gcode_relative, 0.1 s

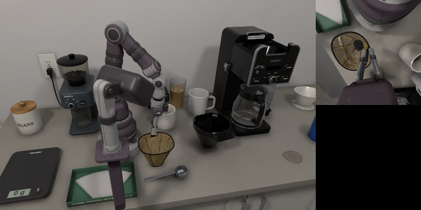R 123 -59 113, -12 0 -99, -4 100 0, 3. Camera 32 -668 601, 15 84 -53, 98 -17 0

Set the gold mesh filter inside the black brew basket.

G91 G1 X1.2 Y0.8 Z9.0 A0.0 B0.0 C0.0 S0.0
